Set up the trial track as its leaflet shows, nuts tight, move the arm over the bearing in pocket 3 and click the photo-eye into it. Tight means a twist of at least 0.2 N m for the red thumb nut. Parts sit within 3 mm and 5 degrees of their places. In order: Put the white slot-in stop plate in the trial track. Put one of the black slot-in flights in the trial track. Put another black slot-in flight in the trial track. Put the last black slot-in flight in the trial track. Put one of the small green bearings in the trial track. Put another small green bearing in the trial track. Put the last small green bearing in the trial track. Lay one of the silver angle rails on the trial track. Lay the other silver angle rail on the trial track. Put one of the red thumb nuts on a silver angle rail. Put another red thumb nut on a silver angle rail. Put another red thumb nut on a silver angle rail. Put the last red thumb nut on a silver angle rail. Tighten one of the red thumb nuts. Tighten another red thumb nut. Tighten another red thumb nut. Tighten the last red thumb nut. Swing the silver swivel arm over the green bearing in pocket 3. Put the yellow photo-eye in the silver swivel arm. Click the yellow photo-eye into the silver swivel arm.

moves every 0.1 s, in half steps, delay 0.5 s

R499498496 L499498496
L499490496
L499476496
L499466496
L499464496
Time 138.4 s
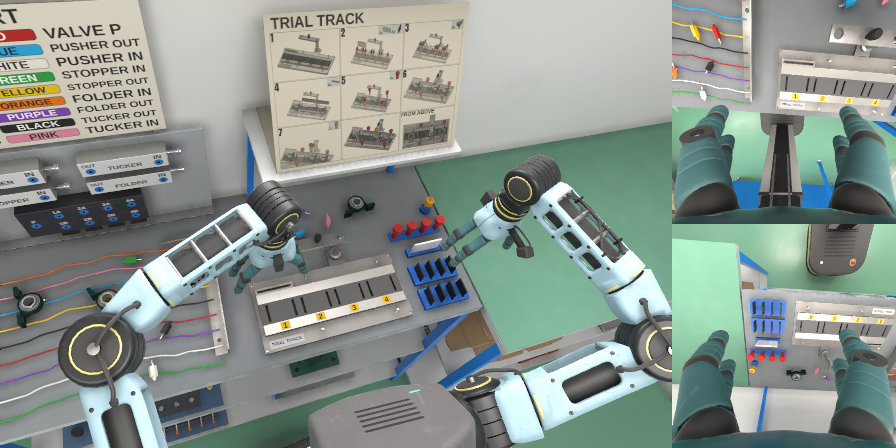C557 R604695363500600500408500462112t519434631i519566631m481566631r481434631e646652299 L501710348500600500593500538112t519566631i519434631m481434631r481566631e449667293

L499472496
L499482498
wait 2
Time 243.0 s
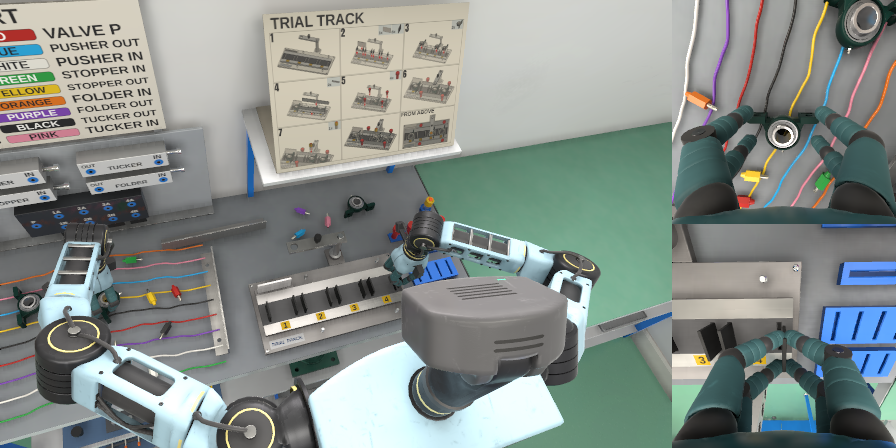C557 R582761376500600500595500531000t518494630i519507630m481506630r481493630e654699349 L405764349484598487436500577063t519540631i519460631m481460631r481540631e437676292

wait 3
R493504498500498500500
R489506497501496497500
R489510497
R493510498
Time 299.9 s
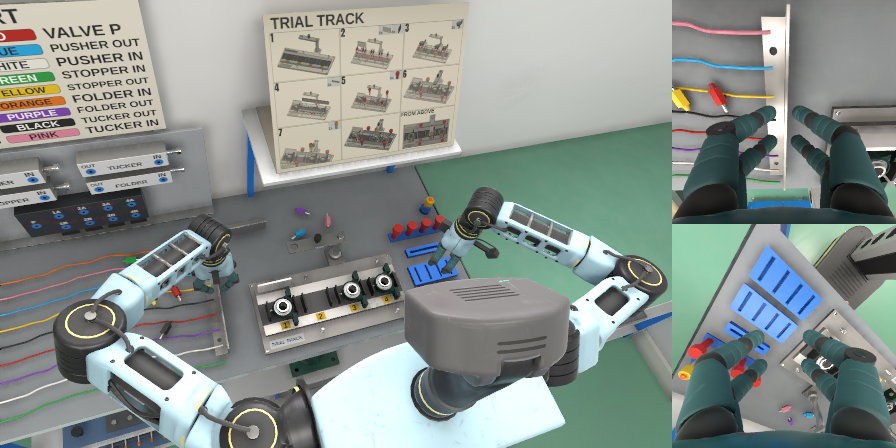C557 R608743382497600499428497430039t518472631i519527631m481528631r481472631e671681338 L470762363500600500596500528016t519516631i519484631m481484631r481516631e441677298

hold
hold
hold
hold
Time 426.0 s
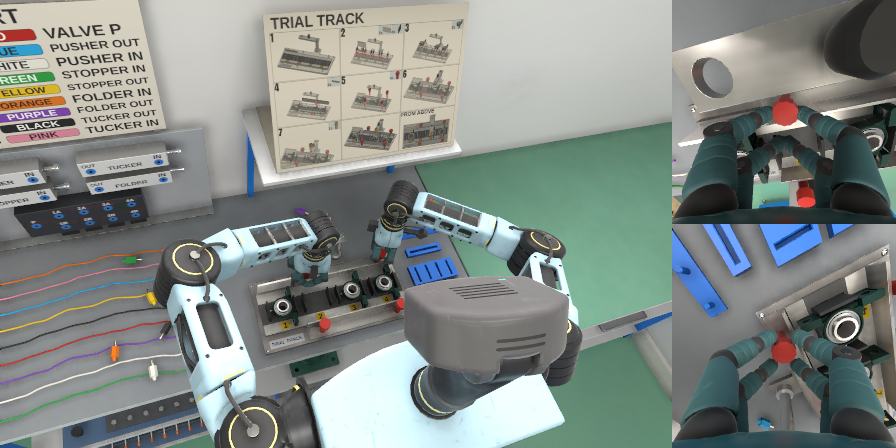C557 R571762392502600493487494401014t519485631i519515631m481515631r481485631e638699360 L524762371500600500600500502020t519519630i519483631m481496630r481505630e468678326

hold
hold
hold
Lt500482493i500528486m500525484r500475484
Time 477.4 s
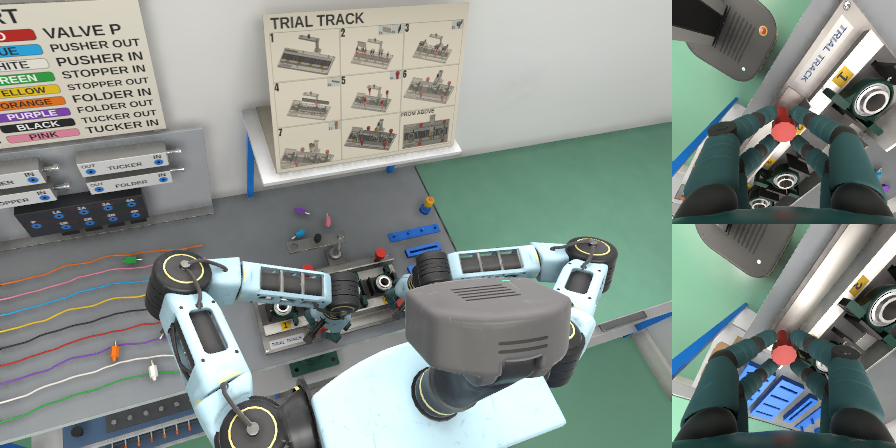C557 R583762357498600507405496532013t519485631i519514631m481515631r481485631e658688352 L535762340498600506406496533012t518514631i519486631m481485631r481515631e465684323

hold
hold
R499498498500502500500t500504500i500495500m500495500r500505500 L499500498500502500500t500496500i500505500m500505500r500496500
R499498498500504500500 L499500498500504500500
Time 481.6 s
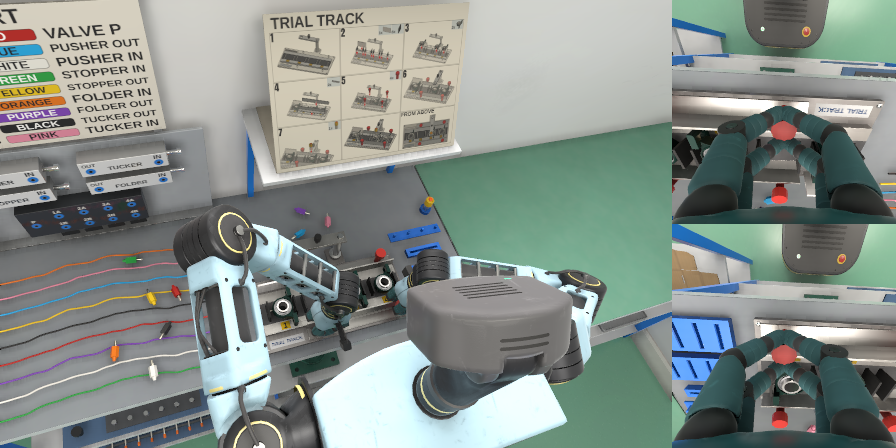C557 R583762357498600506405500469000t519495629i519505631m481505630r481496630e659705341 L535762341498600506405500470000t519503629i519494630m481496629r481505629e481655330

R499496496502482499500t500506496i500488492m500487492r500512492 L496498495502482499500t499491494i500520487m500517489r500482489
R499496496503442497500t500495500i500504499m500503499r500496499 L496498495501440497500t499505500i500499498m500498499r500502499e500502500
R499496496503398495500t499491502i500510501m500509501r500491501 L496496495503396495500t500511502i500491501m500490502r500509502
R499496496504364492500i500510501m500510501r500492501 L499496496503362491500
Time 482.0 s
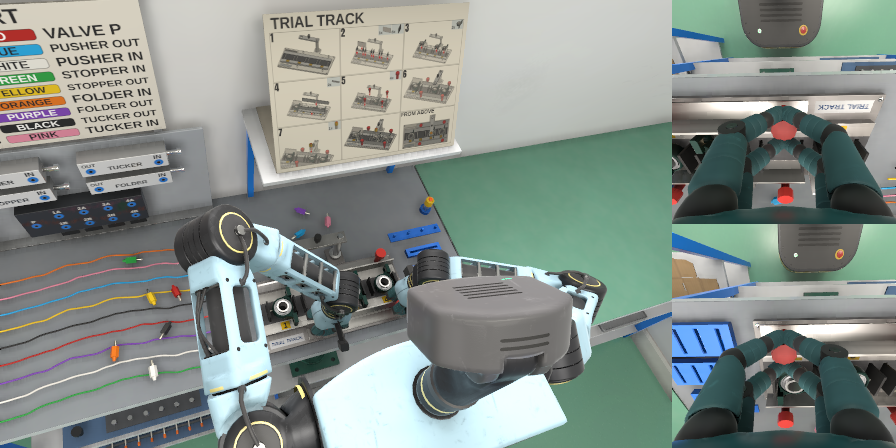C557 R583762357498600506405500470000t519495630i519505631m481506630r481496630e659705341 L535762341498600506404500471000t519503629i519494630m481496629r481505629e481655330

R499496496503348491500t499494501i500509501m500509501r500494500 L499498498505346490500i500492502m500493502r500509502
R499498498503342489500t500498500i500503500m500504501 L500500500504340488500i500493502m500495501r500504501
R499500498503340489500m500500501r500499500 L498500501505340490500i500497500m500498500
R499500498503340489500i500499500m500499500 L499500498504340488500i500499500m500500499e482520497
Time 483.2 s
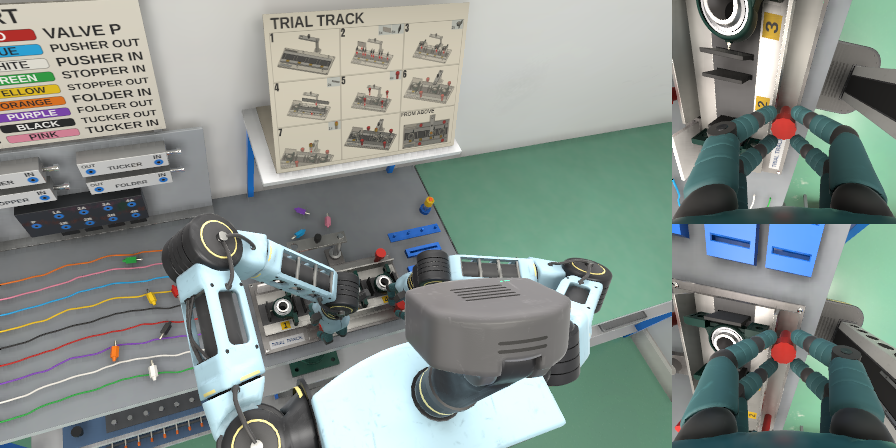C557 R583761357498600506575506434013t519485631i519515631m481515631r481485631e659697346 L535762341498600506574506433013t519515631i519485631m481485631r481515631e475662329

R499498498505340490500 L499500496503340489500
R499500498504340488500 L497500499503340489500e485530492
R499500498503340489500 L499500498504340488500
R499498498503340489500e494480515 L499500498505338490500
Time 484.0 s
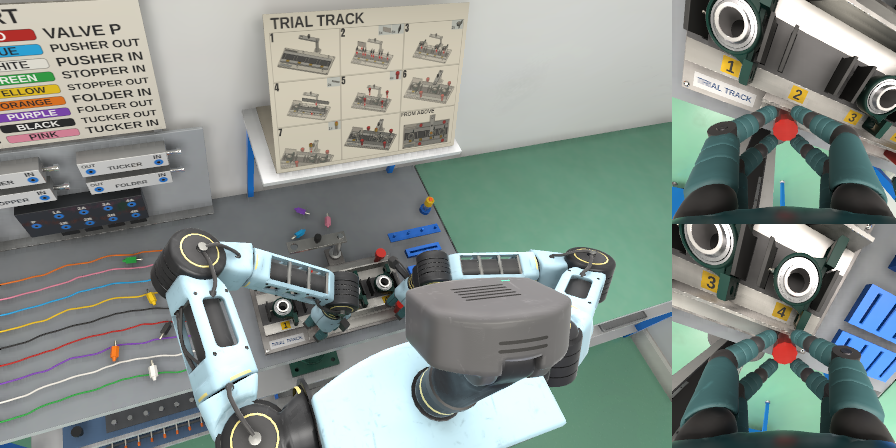C557 R583762357498600507549495587013t519485631i519515631m481515631r481485631e659693349 L535762341498600507550495586013t519515631i519485631m481486631r481515631e469671327

R499500496503340489500 L499500498503340491500
R499500498503340489500 L499500498505340490500e490534489
R497500499503348489500 L499500498503348489500
R499498498501388491500 L497500499504388492500
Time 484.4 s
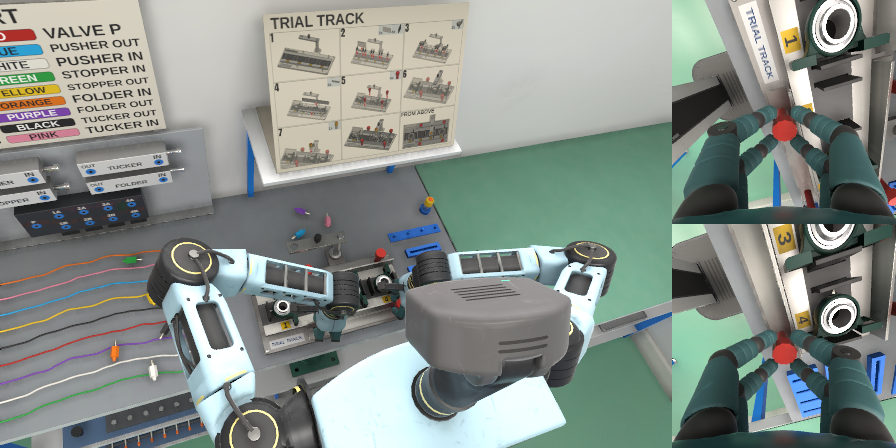C557 R583761357498600507464493593013t519485631i519515631m481515631r481485631e658690351 L535762340498600506464493593013t519515631i519485631m481486631r481515631e467677325

R499498496501436496500
L497500499501474497500
hold
hold
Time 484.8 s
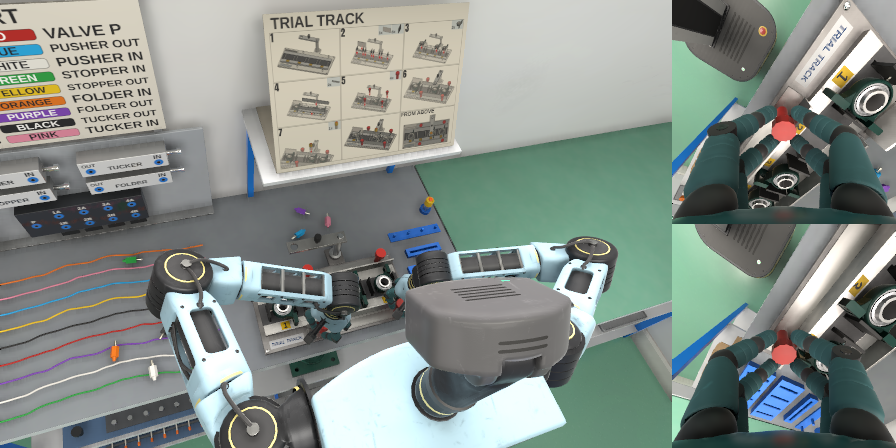C557 R583762357498600507406495532013t519485631i519515631m481515631r481485631e658687352 L535762340498600507406496533013t519515631i519485631m481486631r481515631e465683323

hold
R499500498500502500500t500504500i500495500m500495500r500505500 L501498496500502500500t500495500i500506500m500505500r500494500
R499500498500504500500 L499498496500504500500
R499498498500508500500t500504500i500495500m500495500r500505500 L499498498500508500500t500495500i500506500m500506500r500494500
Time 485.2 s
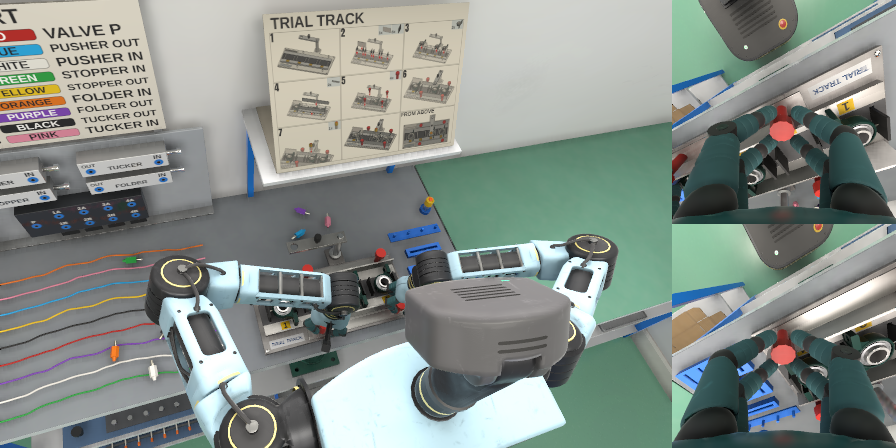C557 R583761356498600507401497514013t519485631i519515631m481515631r481485631e658687353 L535762341498600507401497515013t519515631i519485631m481486631r481515631e465685322

R499498498500514500500t500504500i500495500m500495500r500506500 L499500498501514502500t500495500i500506500m500501500r500494500
R499498498501530502500t500504500i500495500m500495500r500506500 L499500498499532503500t500495500i500506499m500500499r500494499
R499498498499554503500t500505500i500495500m500500499r500506499 L499500496499554504500t500499500i500503499m500504499r500497499
R499500496499586504500t500504498i500493497m500492496r500509496 L499500496498586507500t500493496i500514493m500516493r500486493
R499500496498614507500t500515492i500478487m500475486r500524486 L499500496498614507500t500483490i500528482m500530483r500472482
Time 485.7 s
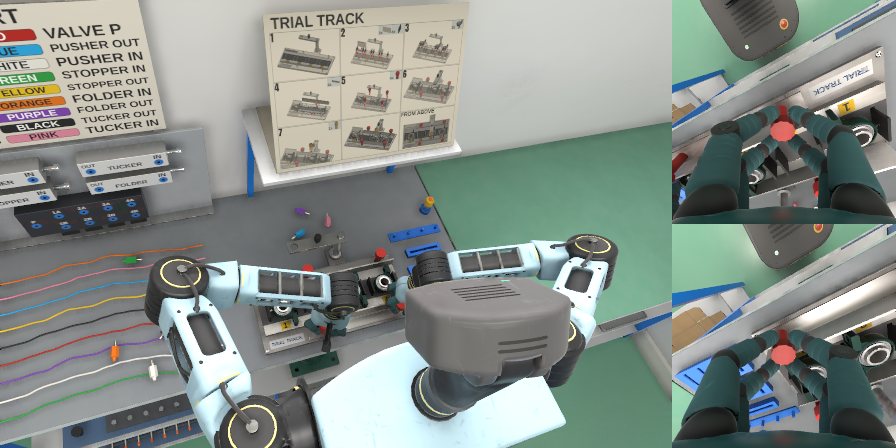C557 R583762357498600507401497516005t519489631i519510631m481511631r481489631e658687352 L535762341498600507402497517003t519510631i519490631m481489632r481510632e464685322

R497500497499632509500t500523486i500467476m500464476r500535475 L499498496497632509500t500475483i500538469m500539470r500461469e508464512
R497498497499640509500t500526483i500463469m500462470r500538469 L497498497497640509500i500538469r500462469
R499496496499644509500i500463470e503508495 L497496497497644509500
R499496496499644509500 L497496497497644509500
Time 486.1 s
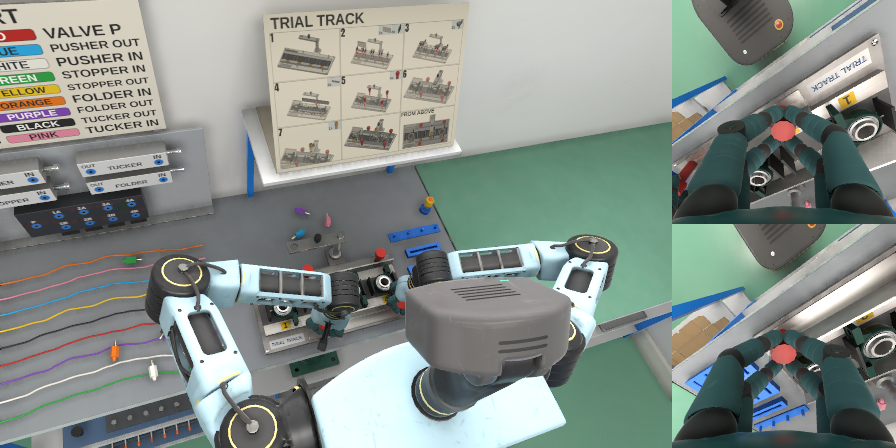C557 R583761357498600507409496541000t519493631i519506631m481509631r481493631e658688352 L535762341498600507409495542000t519506631i519493631m481491631r481508631e465683323

R499496496499644511500 L497496497497644509500e512460511
R499496496499644511500 L497496497497644509500
R499496496499644511500 L497496497499644511500
R499496496497644511500 L497496497499644509500
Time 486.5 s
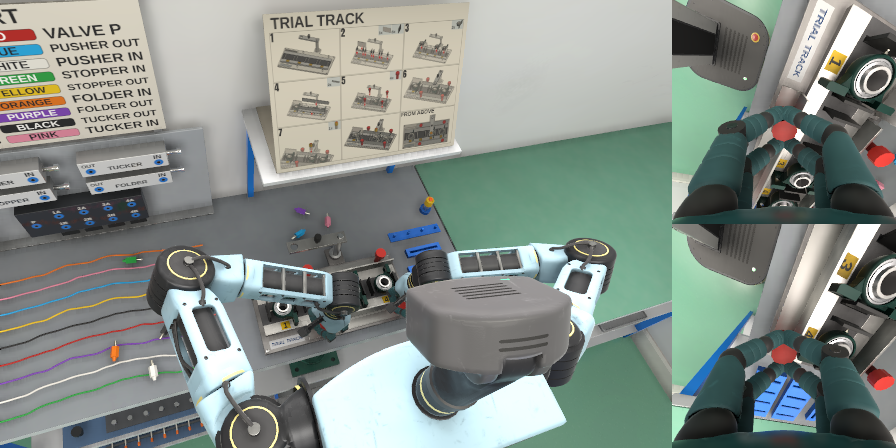C557 R583762357498600507452494587000t519495629i519505630m481505630r481496630e658690351 L536762341498600507453493588000t519504629i519494630m481495630r481505630e467678325

R499498496497644511500 L497498497499644509500e515464508
R499498496499646509500 L497498497497646511500
R499498496499646509500 L497496497497646511500
R497496497499646509500 L497496497497644511500
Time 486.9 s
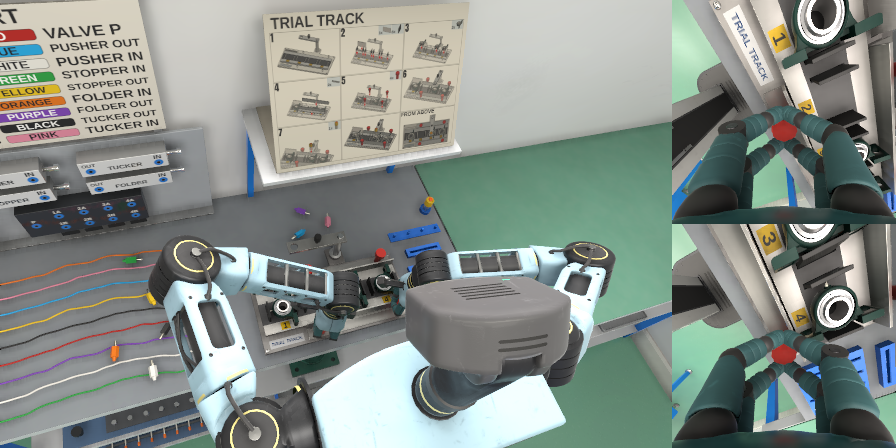C557 R583762357498600507539495592000t519495629i519504630m481505630r481496630e658692350 L536762341498600506540495592000t520504629i519495630m481496630r481505630e469673327

R499496496499644509500 L497496497497644509500
R499496496499636509500 L499496496499638509500
R499498496500600506500e501504497 L499496496500600506500
L499496496501558504500
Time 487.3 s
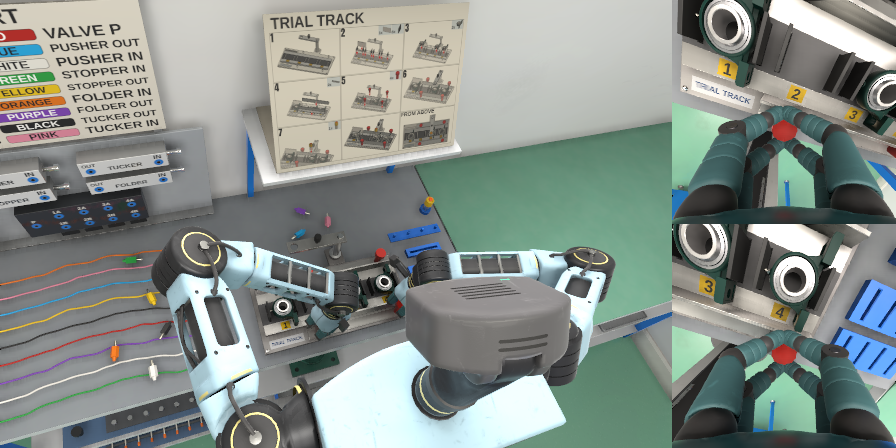C557 R583762357498600506593500536000t519495629i519504630m481505630r481496630e659694348 L535762341498600506594500535000t520504629i519495630m481496629r481505630e472668328

hold
R499496496502508499500t499522486i500466473m500466474r500535473 L499496496500508500500
Rt499517490i500473481m500472482r500528481
hold
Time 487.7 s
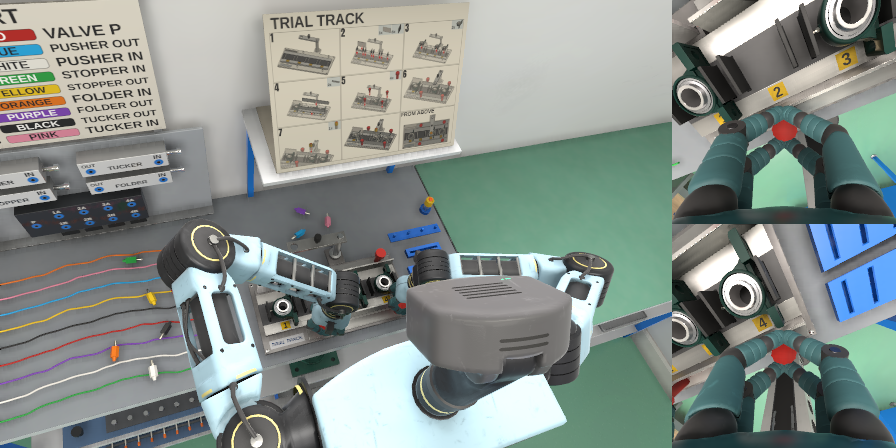C557 R583762357498600506593504464000t519495629i519504630m481505630r481496630e659696347 L535762341498600506593505463000t520504629i519495630m481496629r481505630e474664329

Lt499479486i500535473m500532475r500466473
R499496496501522502500 L499496496501522502500t499484491i500528481m500526483r500472481
R499498496499564504500 L498496494499564504500e509484501
R499498496500604506500 L498496494498604507500
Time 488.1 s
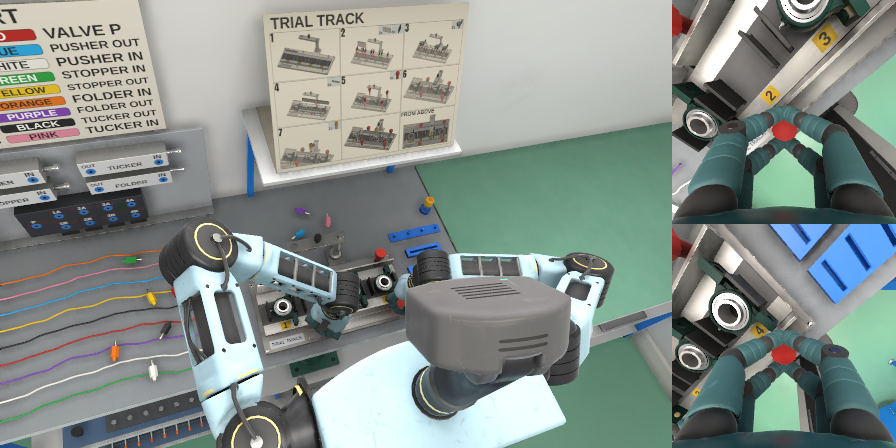C557 R583762357498600506589505454000t519495630i519505630m481505630r481495630e659696347 L535762341498600506588505453000t520504629i519495630m481496629r481505630e474664329

R499496496498628507500 L498498494499628509500t499484491
R499496496498614507500t500520488i500469478m500469478r500531477 L498498494498614507500t499482489i500532478m500530479r500469478
R499496496499576504500t500522486i500466474m500466474r500534473 L496496495499576504500t499479487i500535474m500533475r500466474
Rt500524484i500463470m500463471r500537470 Lt499477485i500537470m500535472r500463470
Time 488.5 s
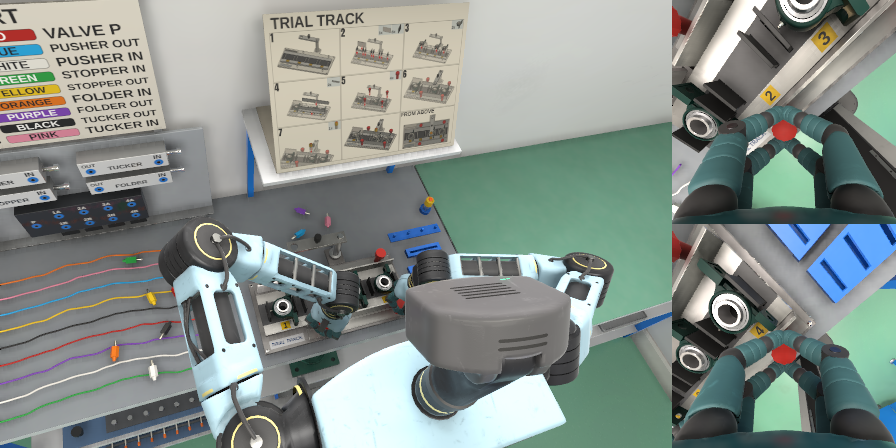C557 R583762357498600506583506445000t519495630i519505630m481505630r481495630e659696347 L535762341498600507582506443000t519504629i519494630m481495630r481505630e474663329

Rt499522486i500466473m500465474r500535473
Rt499517490i500473481m500472482r500528481
Rt499520488i500469478m500469478r500531477
R497496497500508500500t500523485i500465472m500465472r500536471 L498498494501508502500
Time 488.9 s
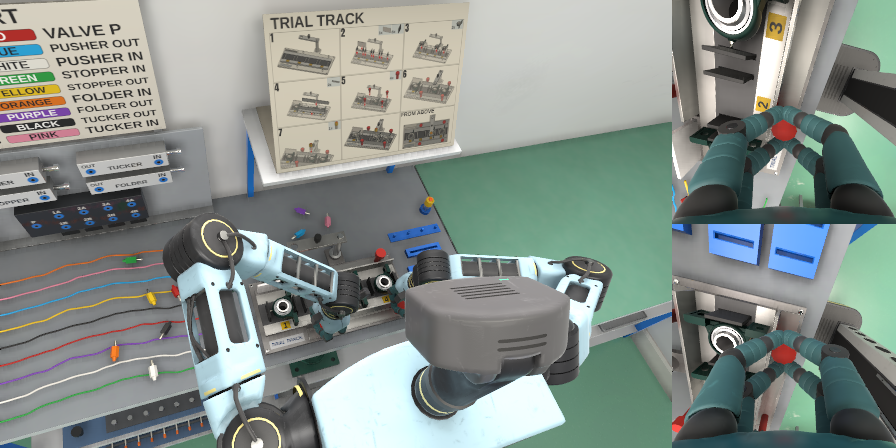C557 R583762357498600506540507409000t519495630i519505630m481505630r481495630e660699345 L535762341498600507539507408000t519504629i519494631m481495630r481505630e476661329

R497496497501544502500t500525484i500464470m500463470r500537469 L498498494499544504500
R499496496500586506500 L498496494498586507500
R499496496499618509500t499522486i500466474m500466474r500535473 L496496495496618508500m500535471e515480501
R499496496499626509500t499517490i500473481m500472482r500528481 L496496495497626509500
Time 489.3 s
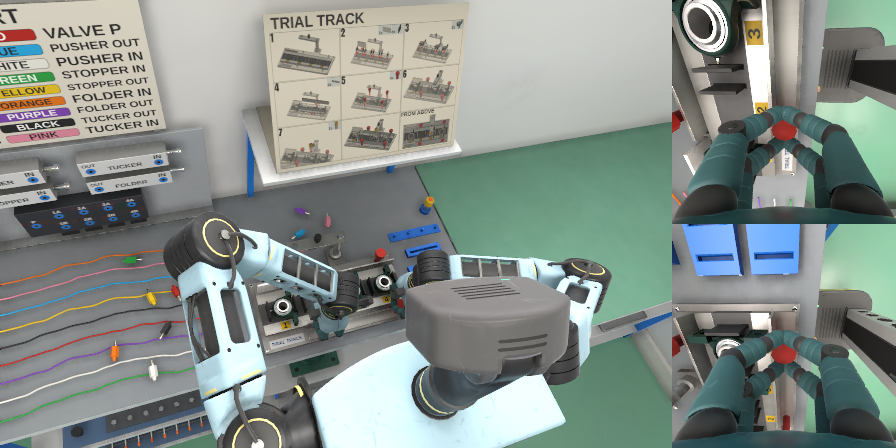C557 R583762357498600506530507405000t519495630i519504630m481505630r481495631e659699345 L535762341498600507529507405000t519504629i519494631m481496630r481505630e476660329

R499496496498596507500 L496498495498596507500i500538469
hold
Rt500521488i500470478m500468477r500531477 L496498495
R497496497500508500500t500523485i500467474m500465473r500534473
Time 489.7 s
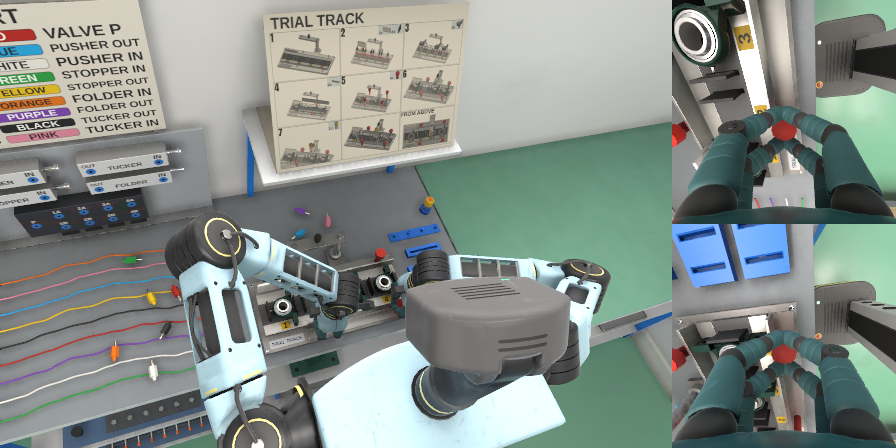C557 R583762357498600507495506400000t519495630i519504630m481505630r481496630e659700344 L535762341498600507494507400000t519503629i519494631m481496630r481505630e478659329

Rt500526483i500465470m500462469r500536469
hold
Ri500465471
hold
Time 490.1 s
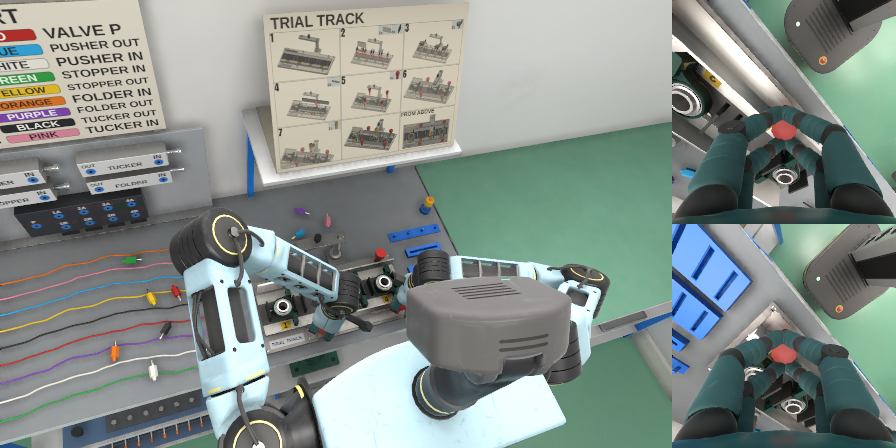C557 R583762357498600506456505410000t519494630i519504630m481506631r481496630e660702343 L535762341498600507455505411000t519503629i519494631m481496629r481505630e479657330

hold
R496496495
R496494495
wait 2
R496494495501544502500 L496498495499544503500
R496494495499588504500 L496498495498588507500
R496494495499624509500r500536470e499512490 L496498495499624509500
R497496497499630509500 L496498495499630509500m500534472
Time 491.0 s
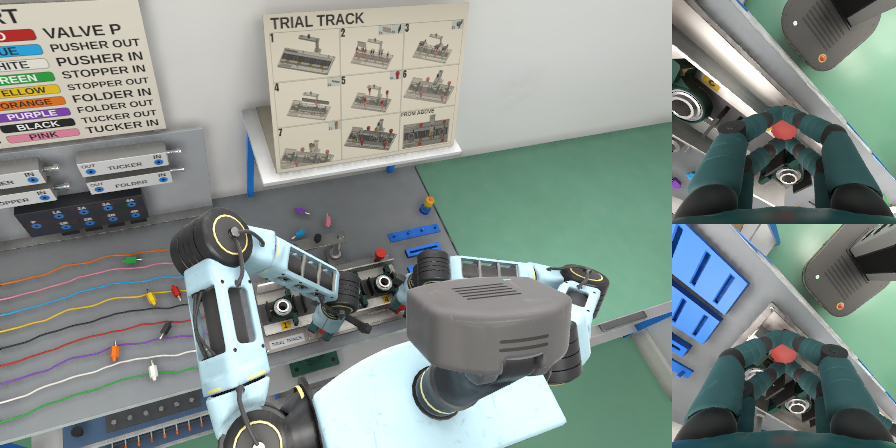C557 R583762357498600506455505411000t519494630i519503630m481506631r481496630e659702343 L535762341498600507454505412000t519503629i519494631m481496629r481505631e479657330

R499496496500598506500t499523486i500468475m500465474r500533474 L498498494498598507500
Rt499526483i500465471m500462469r500535470 L496498495499558504500r500462469
Lt499482488i500537472m500531476r500465473
Lt499480486i500540468m500534472r500462469
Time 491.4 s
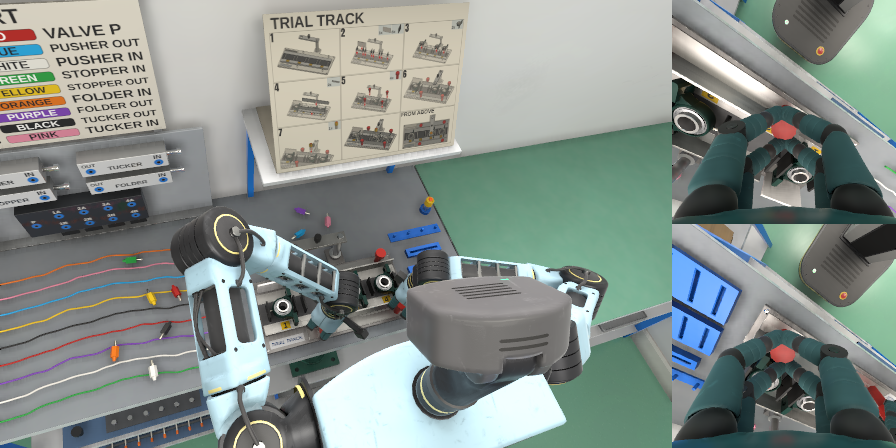C557 R582761356498600506420502440000t519494630i519503630m481506631r481497630e659703342 L535762341498600507420502440000t519502628i519493631m481497629r481506631e480656330

R499498496500504500500
hold
hold
hold
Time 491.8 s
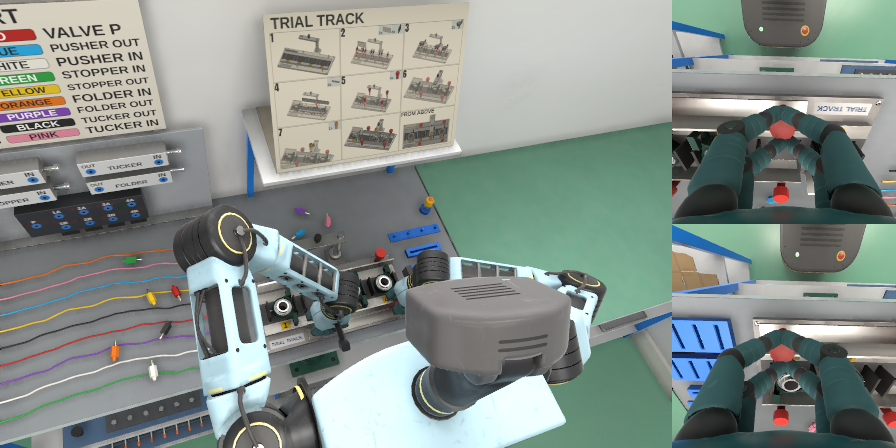C557 R582761357498600507405500468000t519494630i519503630m481506631r481497630e659705341 L535762341498600507405500469000t519502628i519493631m481497629r481506631e481655330

R499498496500496500500t500523486i500469475m500465473r500532474 L499498496500496500500t499482488i500536472m500531476r500465473
R499498496500484500500t500512493i500483488m500480487r500517488 L499498496500484500500t499494495i500522486m500516489r500480487
R501498496501448497500t499497500i500504499m500500498r500496499 L499498496501448497500t499508502i500501498m500497500r500501498
R501498496502410493500t499492501i500511501m500508500r500489501 L499498496503410495500t499512503i500493500m500489502r500508500e494506500
R501498497504380492500r500489501 L499498496504380492500
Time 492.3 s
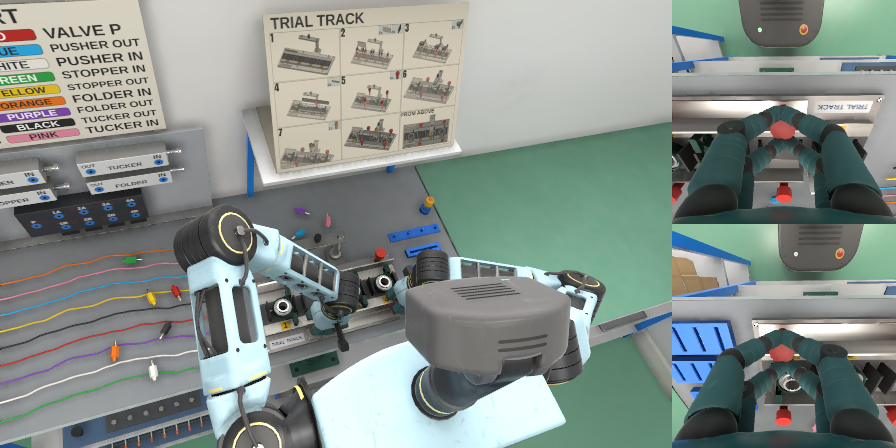C557 R582761357498600507405500469000t519494630i519503630m481506631r481497630e659705341 L535762341498600507405500470000t519502628i519493631m481497629r481506631e481655330

R501498497503364491500t499493501m500506501r500490501 L501498497503364491500t500507502i500492501m500491502
R502498499503358491500t500496501r500492501 L500498500505358490500i500491501m500493501
R500500500503358491500r500496501 L500500500503356491500t500501500
R497498499503356491500t500501500r500501500 L497500499505358490500i500499500m500499500e487516498
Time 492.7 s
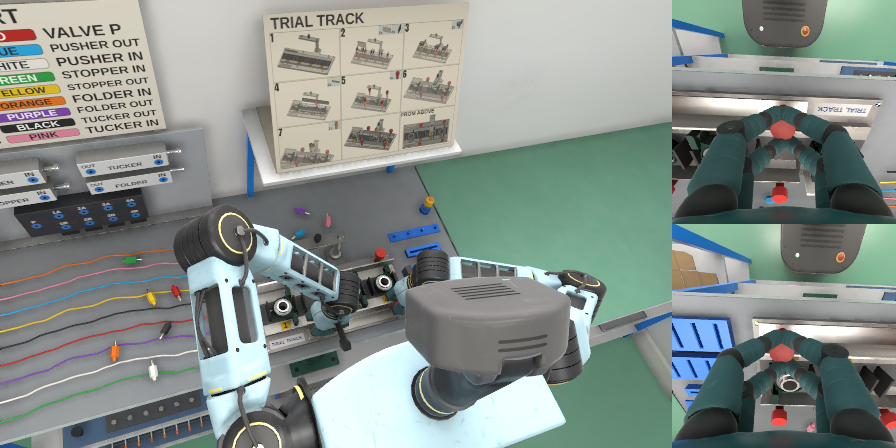C557 R582761356498600506411501455000t519492629i519506629m481508630r481494630e659704342 L535762341497600506410501456000t519506629i519492630m481495629r481508630e481655330

R497498497503356491500 L499500496504358488500i500501500m500501500
R499498496503356491500t500501500e497478516 L499498496505358490500i500502500m500502500
R499498498503358491500 L499498496503356491500
R499498498503358491500 L499500498503356491500
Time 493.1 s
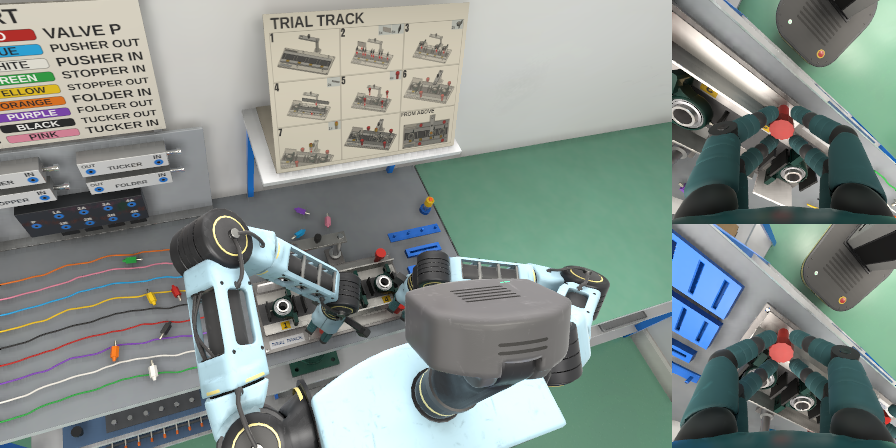C557 R583761356498600507474506404014t519484631i519514631m481514631r481483631e659701344 L535762341497600507473506404015t519515631i519484631m481484631r481514631e478658330

R499498498503358489500 L499500498503356491500
R499498498503356489500 L497500499505356490500e482522496
R499498498503356491500 L499500498505358490500
R499500498501356491500 L499500496505358490500
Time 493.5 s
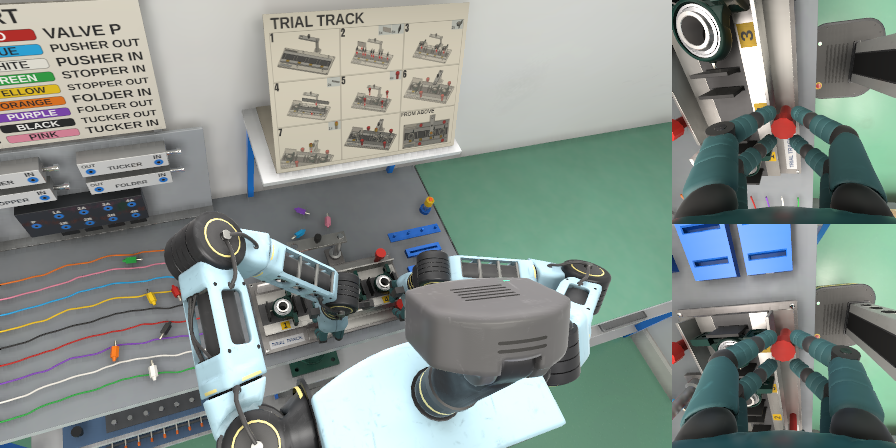C557 R582761356498600507551507414013t519485631i519514631m481514631r481485631e659698346 L535762340497600507549507413014t518515631i519485631m481485631r481514631e476661329

R499500498501364491500 L499500496503364491500e484522495
R499498498502402493500 L499498496502400493500
R499498496501444496500
L499500498
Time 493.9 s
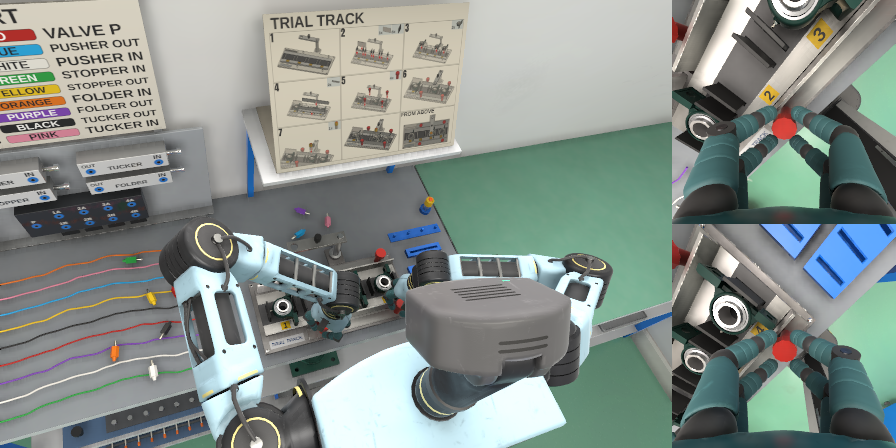C557 R582761356498600507597503476013t519485631i519514631m481514631r481485631e659696348 L535762341498600507597504475013t518515631i519485631m481485631r481514631e473665329

L499500498
R499500498 L499500498500498500500
hold
hold
